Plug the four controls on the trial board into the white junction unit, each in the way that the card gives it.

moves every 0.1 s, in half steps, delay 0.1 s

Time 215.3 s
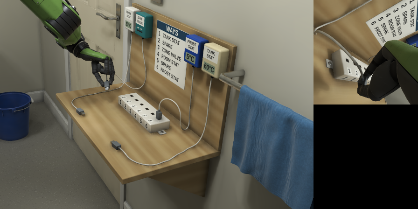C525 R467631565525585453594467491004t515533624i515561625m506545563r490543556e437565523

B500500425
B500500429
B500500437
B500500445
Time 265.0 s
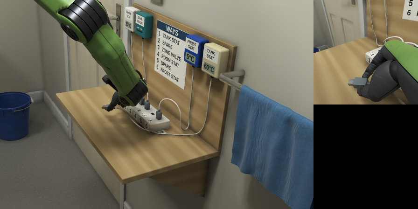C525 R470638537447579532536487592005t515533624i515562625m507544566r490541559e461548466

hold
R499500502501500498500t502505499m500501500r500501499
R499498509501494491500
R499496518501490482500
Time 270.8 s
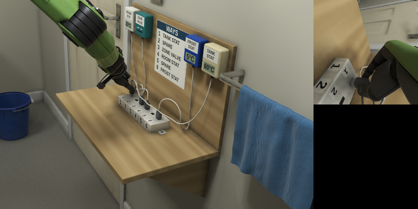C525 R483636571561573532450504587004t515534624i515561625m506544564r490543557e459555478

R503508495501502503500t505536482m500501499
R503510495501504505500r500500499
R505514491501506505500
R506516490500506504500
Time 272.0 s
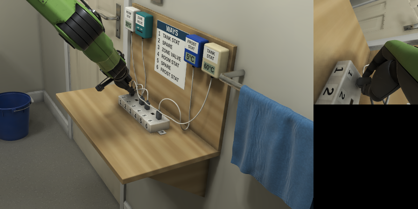C525 R483638571554578531458493591002t509537622i515563625m506545563r490543556e457557479

R509520485
hold
R507516488t506519493i504478492
R504510493t501502500i501498500
R502504497t500498500i499501500
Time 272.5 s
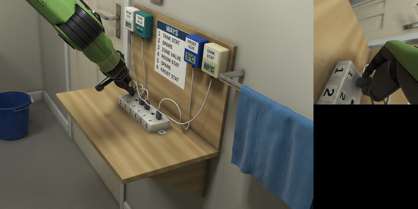C525 R483639571554579530459494591002t508537622i517564626m506545563r490543556e457557479

R500500500t500497500i498502500
R498494503t500496500i499502499
R498490503t502493500i500504499m500500502r500499502
R499488502498496496500t505492501m500498504r500499505
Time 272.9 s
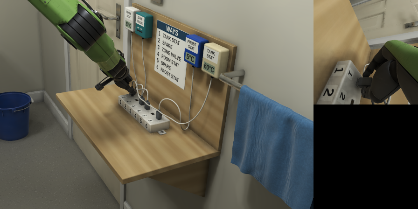C525 R483638571554579529460495591009t508532623i515567625m506545563r490543556e458557478

R499484502495490488500t506494501i500501500m500498508r500499505
R501480503495486485500t505497502m500498508r500499505
R503478502495488485500m500500506r500499505
R503482502497490489500m500500502r500499504
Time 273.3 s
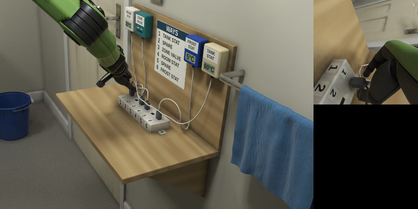C525 R484634572559574531452502588014t514526624i515568625m506543572r490541563e460553478

R500490500m500501502r500499503
hold
hold
Rr500500501
hold
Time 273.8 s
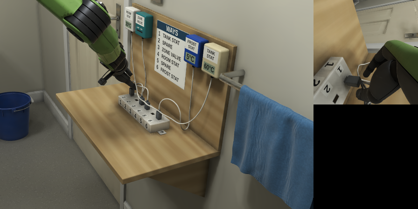C525 R484632572560573532450503587014t515526625i515568625m506544574r490540566e461552478

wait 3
Rt501506500i500496501
R497500501
Rt500506500i500495500
Rt500505500i500493500
Rt499505500i500493500
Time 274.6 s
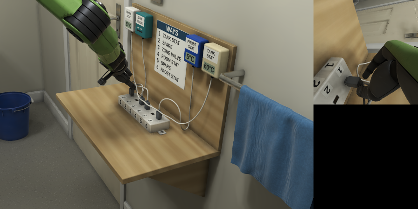C525 R484633572560573532450503587006t515532625i516564626m506544574r490540566e461552478

Rt500505500i501494500
Rt500505500i501492500
Rt500501499i501493499
Ri501492499
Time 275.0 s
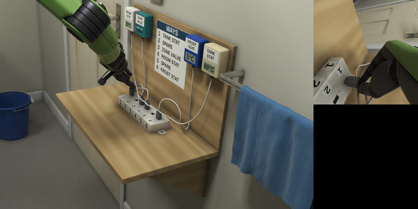C525 R484632572560573532450503587000t515537625i516557627m506544574r490540566e461552478

R501500498498500499500t500506498i501493498
Rt501515496i502487495m500500498r500500498
Rt502522493i503481492m500500497r500500497
R500502500t502523491i504479490m500500497
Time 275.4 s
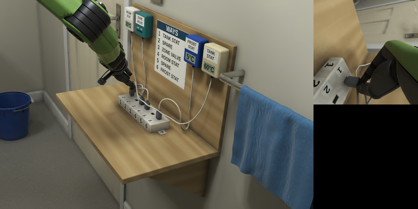C525 R484632572560573532450504587000t515537625i516554626m506544573r490540565e461552478

R500504500i503478490m500500497r500500497
R500510496t503520492m500500497r500500497
R503510495m500500497
R503512495m500500497r500500497
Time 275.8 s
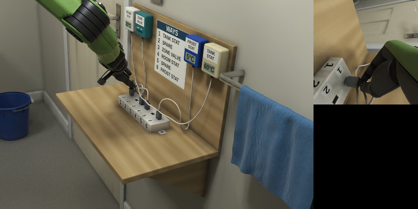C525 R484632572560573532450504587000t511540624i516553626m506544569r490540561e461553478

R502514492
R503516490m500500497r500501497
R505518491
R506518490m500500497r500501498
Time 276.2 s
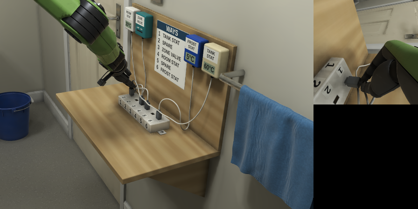C525 R484633572561573533450503586000t510540623i516553626m507544566r490541558e460553478

hold
hold
R506518490m500501499r500501499
R508520491
